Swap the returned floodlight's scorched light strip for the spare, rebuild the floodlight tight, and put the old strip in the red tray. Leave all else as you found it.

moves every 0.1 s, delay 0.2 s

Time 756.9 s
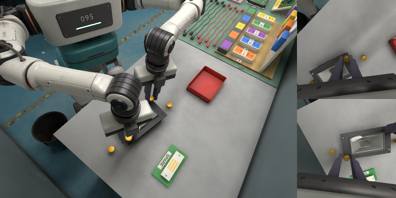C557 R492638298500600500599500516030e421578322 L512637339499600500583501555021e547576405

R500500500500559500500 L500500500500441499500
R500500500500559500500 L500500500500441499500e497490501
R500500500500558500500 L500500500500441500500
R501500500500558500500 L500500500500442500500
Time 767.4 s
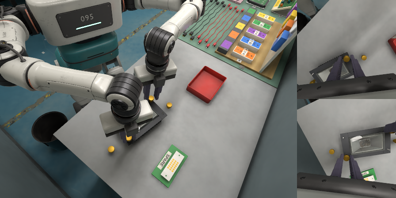C557 R492637298500600500582500557021e421580322 L512637338500600500599500514030e547578404

hold
R500500500500499500500 L500500500500501500500
hold
hold
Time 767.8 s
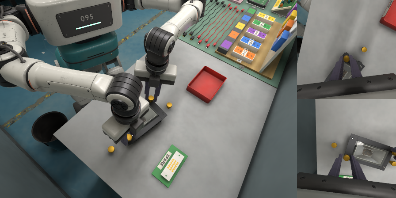C557 R492637298500600500565500576030e421580322 L512637338500600500599500488021e547579404

hold
hold
R500500500500525500500 L500500500500475500500
R500500500500550500500 L500500500500450500500
R500499500500558500500 L500500500500442500500e499492502
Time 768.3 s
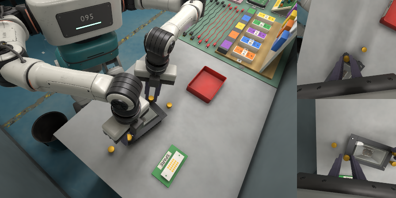C557 R492637298500600500575500566030e421580322 L512637338500600500600500503021e547579404

R500500500500558500500 L500500500500442500500
R500500500500559500500e499493502 L500500500500441500500
R500500500500559500500 L500500500500441500500
R500499500500559500500 L500500500500441500500e498491502
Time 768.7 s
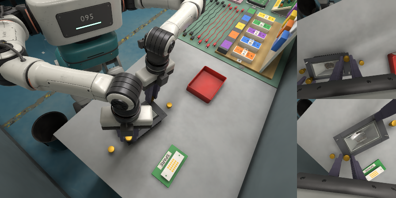C557 R492637298500600500599500483030e421578322 L512637338500600500560500580021e547575405

R500500500500559500500 L500500500501441500500
R500500500500559500500 L500500500500442500500
R500500500500559500500 L500500500500442500500
R501500500500558499500 L500500500500441500500e496489501
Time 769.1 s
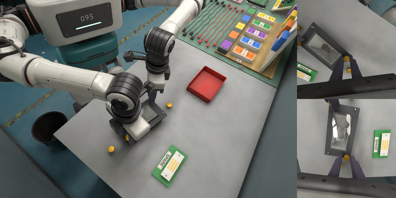C557 R492637298500600500548500412030e422576323 L512637338500600500476500597021e546572406

R500500500499558500500 L500500500500441500500
R499500500500559500500 L500500500500441500500
R500500500500559500500 L500500500500441500500
R500500499500559500500 L500500500500441500500e495489502
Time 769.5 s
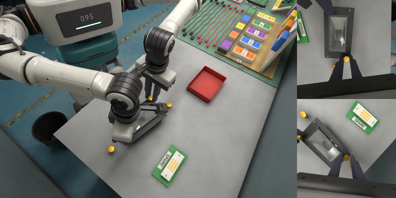C557 R492637298500600500462500408030e421575323 L512637339500600500409500542021e544568406

R501500500500559500500 L500500500500441500500
R500500500500558500500 L500500500500441500500
R500500500500558500500 L500500500500441500500
R500500501500559500500 L500500500500442500500e493487501
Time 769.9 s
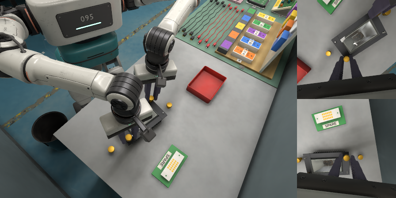C557 R492637298500600500404500472030e422574324 L512637339500600500411500455021e542564407

R500500500500555500470 L500500500500442500500
R500500500500537500500 L500500500500441500500
L500500500500441500500
R500500500500483500500 L500500500500441500500e489486501
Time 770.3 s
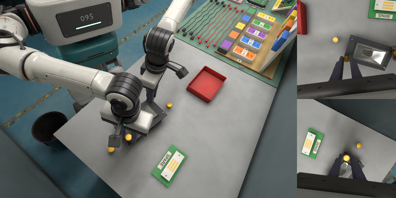C557 R492637298500600500411500545030e422572324 L512637339500600500479500402021e539558408

R500500500500458500500 L500500500500446500500
R500500500500448500500 L500500500500466500500
R500500500500446500500e499500500
R500500500500446500500
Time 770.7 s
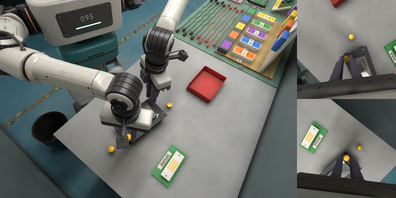C557 R492637298500600500400500498021e422573324 L512637339500600500550500414021e536553408

R500500500500446500500
R500500500500446500500
R500500500500446500500
R500500500500446500500
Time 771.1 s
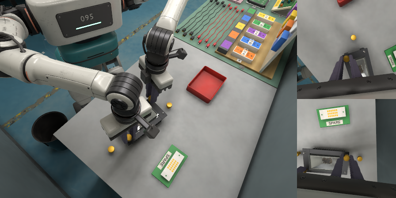C557 R492637298500600500433500425021e421574324 L512637339500600500551500414021e536553408

R500500500500446500500
R500500500500446500500
R500500500500445500500
R500500500500445500500
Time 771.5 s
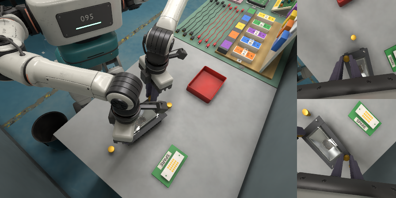C557 R492637298500600500509500400021e421576323 L512637339500600500551500414021e536553408

R500500500500446500500
R500500500500446500500
R500500500500446500500
R500500500500446500500
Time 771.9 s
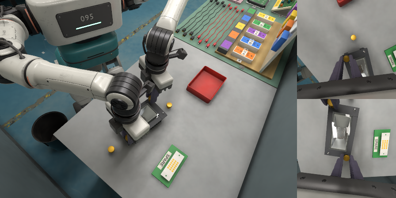C557 R492637298500600500580500440021e421578322 L512637338500600500551500414021e536553408

R500500500500446500500
R500500500500446500500
R500499500500446500500
R500499500500446500500
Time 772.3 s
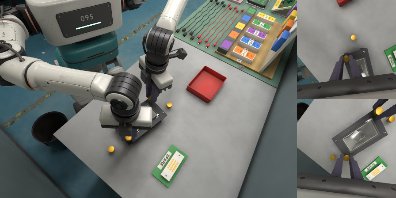C557 R492637298500600500598500518021e421579322 L512637339500600500551500414021e536553408

R500500500499450501500 L500499500
R500499500499469501500 L500498500
R500497500500489500500 L500497500
R500495500 L500496500
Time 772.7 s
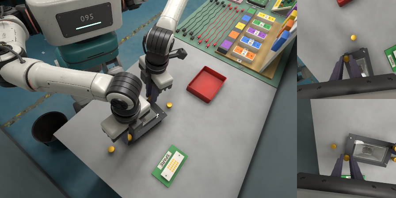C557 R492637298500600499565501576021e421580322 L512637339500600500551500414021e536553408

R500495500 L500495500
L500496500
R500498500
R500499500
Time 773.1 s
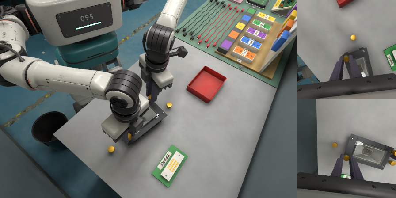C557 R492635298500600500565500576021e421579322 L512635339500600500551500414021e535553408

hold
R500500500500501500500 L500500500500503500500
R497498500500504500500e496495500 L502498501500522500500
R491497500500508500500 L506497501500542500500
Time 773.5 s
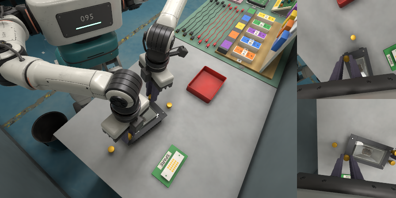C557 R492635298500600500565500576021e421579322 L512635339500600500549500413021e535553408

R480500499500510500500 L514499503500550500500
R468506499501511500500 L523503505500552500500
R457512499501511500500 L532508508500552500500e522515513
R452517499501510500500 L538513510500552500500e523517515
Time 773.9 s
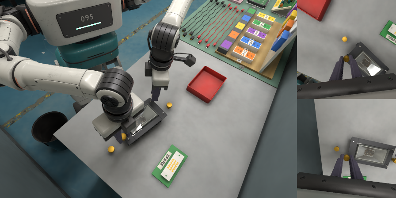C557 R483635297500600499575500566021e411578318 L518635340500600500481500402021e542558411

R455520499501510500500 L541515511500552500500e523519516
R462522500501510501500 L540517510500553500500e521520515
R474521500500510501500 L533518508500553500500e517520512
R486518499500510501500 L525519506500553499500e513518510
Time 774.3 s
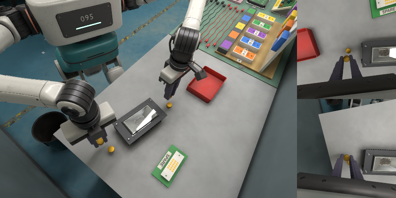C557 R464644296501600500585500553021e391581312 L535641346499600500417499445021e552567419

R494511500 L515517504500553499500e508514505
R499506500500502500511 L507514502500549500500e505511502
L502508500500530500500
L501504500500511500511
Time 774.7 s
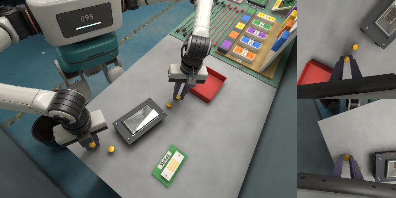C557 R461650295500600500589500545021e387583312 L542649348500600500402500520021e556573421

R500500500
hold
hold
hold
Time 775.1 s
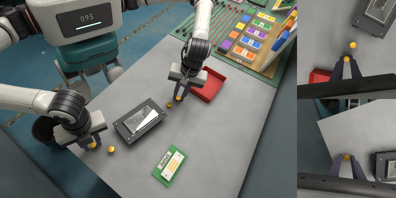C557 R461650295500600500589500545032e387583312 L542650348500600500404500529032e556574421

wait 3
L500494500
L499487499
L495480496500502500500
L489477493500504500540
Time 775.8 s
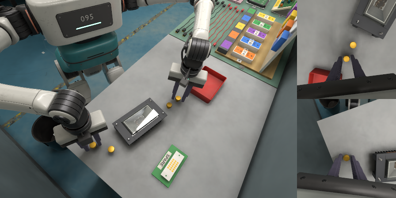C557 R461650295500600500589500545032e387583312 L542648348500600500404500529032e556573421

L478481486500508500540
L467486479500513500540
L460492474500516500540
L456495472500517500529
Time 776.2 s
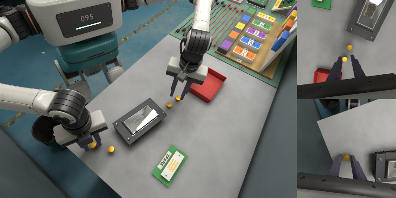C557 R461650296500600500589500545032e387583312 L536639343500600500407500538040e551570414

L455496471500517500500
L455496471499517500500e467498468
L458496473499517500500
L463497476499515500500
